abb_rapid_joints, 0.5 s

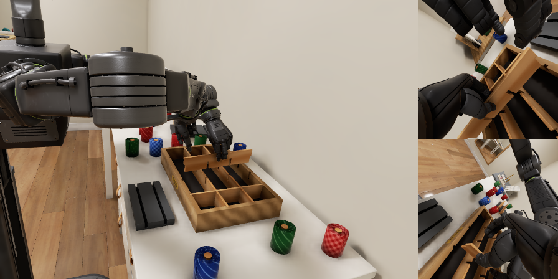R joints 116 59 -118 126 107 -39 -38, 431 -125 179, 26 0 -97, -1 100 0, 42, tips 12 12 104, 20 67 105, 5 66 105, -8 34 55, -18 33 50. L joints 87 11 -93 80 87 -46 -23, 548 -115 125, 25 2 -97, -5 100 0, 0, tips 13 -33 104, 20 -45 106, 5 -45 105, -8 -35 47, -18 -35 42. Torso joints 723. Base. Camera 204 -828 488, 36 86 -36, 93 -36 9
T_ROB_R: MoveAbsJ [116.1,59.3,-118.0,125.7,106.6,-39.4,-38.1], vmax, fine, tool0;
T_ROB_R: g_MoveTo 41.6;
T_ROB_R: Set_thumb [12.2,12.2,104.3];
T_ROB_R: Set_index [19.6,66.6,105.4];
T_ROB_R: Set_middle [5.5,66.2,105.5];
T_ROB_R: Set_ring [-8.1,33.8,55.4];
T_ROB_R: Set_little [-18.1,32.8,50.0];
T_ROB_L: MoveAbsJ [86.7,11.4,-93.2,80.2,86.8,-46.2,-22.9], vmax, fine, tool0;
T_ROB_L: g_MoveTo 0.0;
T_ROB_L: Set_thumb [12.7,-33.2,103.7];
T_ROB_L: Set_index [19.9,-45.1,105.5];
T_ROB_L: Set_middle [4.7,-45.3,104.7];
T_ROB_L: Set_ring [-8.2,-35.2,47.1];
T_ROB_L: Set_little [-18.4,-35.1,42.3];
Set_torso [722.9];
Set_base [0.0,0.0,0.0];

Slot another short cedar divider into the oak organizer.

T_ROB_R: MoveAbsJ [116.1,59.3,-118.0,125.7,106.7,-39.4,-38.2], vmax, fine, tool0;
T_ROB_R: g_MoveTo 41.8;
T_ROB_R: Set_thumb [12.3,12.3,104.3];
T_ROB_R: Set_index [19.6,66.8,105.4];
T_ROB_R: Set_middle [5.5,66.3,105.4];
T_ROB_R: Set_ring [-8.1,33.9,54.9];
T_ROB_R: Set_little [-17.9,32.8,50.0];
T_ROB_L: MoveAbsJ [85.1,9.4,-93.0,77.9,87.2,-45.4,-25.8], vmax, fine, tool0;
T_ROB_L: Set_thumb [18.9,-71.1,78.2];
T_ROB_L: Set_index [14.4,-23.0,93.4];
T_ROB_L: Set_middle [3.8,-25.3,91.7];
T_ROB_L: Set_ring [-8.3,-34.5,47.9];
T_ROB_L: Set_little [-18.2,-35.1,42.2];
Set_base [0.0,0.1,0.0];
